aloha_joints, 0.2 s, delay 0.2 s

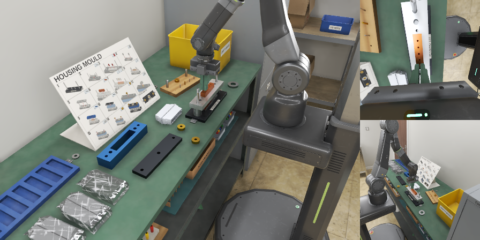R joints -8 29 117 0 34 -82, 389 -21 112, 0 0 -100, -100 1 0, 2. Torso joints 519. Base. Camera -60 1014 761, 39 -71 -59, -88 -47 -2
[-0.135, 0.499, 2.047, -0.001, 0.596, -1.426, 0.02, 0.519, 0.000, 0.000, 0.000]

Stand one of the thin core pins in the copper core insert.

[-0.136, 0.523, 2.052, -0.001, 0.567, -1.425, 0.00, 0.520, 0.000, 0.000, 0.000]
